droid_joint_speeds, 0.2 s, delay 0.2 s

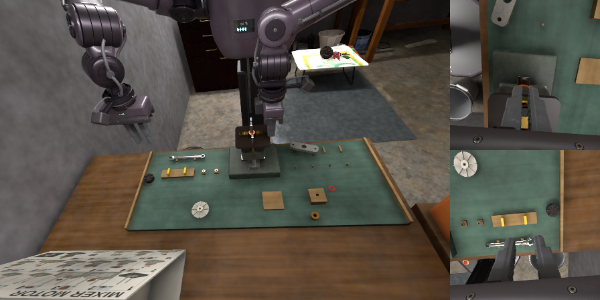R joints 134 55 -136 105 -76 20 -48, 466 -325 229, 0 0 -100, 2 -100 0, 22. L joints 111 18 -112 112 -69 12 93, 397 32 166, 0 1 -100, 100 1 0, 7. Torso joints 750. Base. Camera 879 -22 623, -66 -13 -74, -6 99 -13

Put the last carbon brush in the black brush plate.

[0.00, 0.00, 0.00, 0.00, 0.00, 0.00, 0.00, 0.80, -0.03, -0.12, 0.04, -0.09, -0.01, 0.02, 0.04, 0.96, 0.000, 0.000, 0.000, 0.00]
